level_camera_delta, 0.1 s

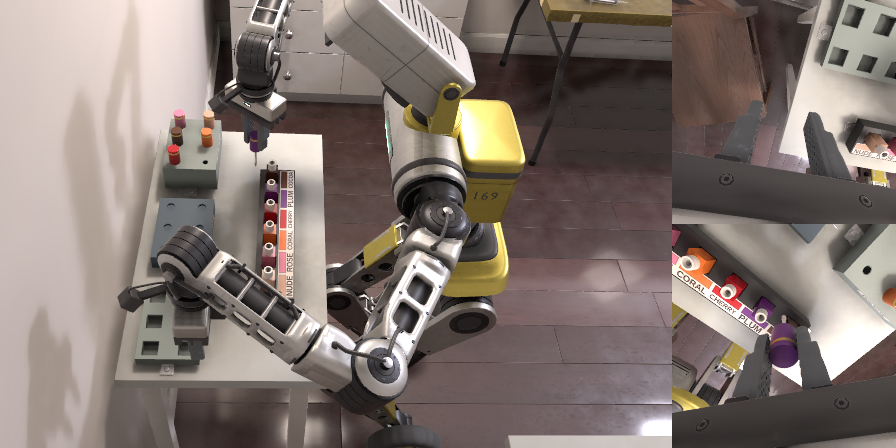R -84 966 1020, -1 100 0, -82 -1 57, 23. L -136 947 557, 0 100 0, -3 0 100, 40. Base. Camera 1153, 6 76 64, 100 -8 0

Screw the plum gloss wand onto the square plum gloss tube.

R529508486500474499495 L500500500500500500500 B500500500
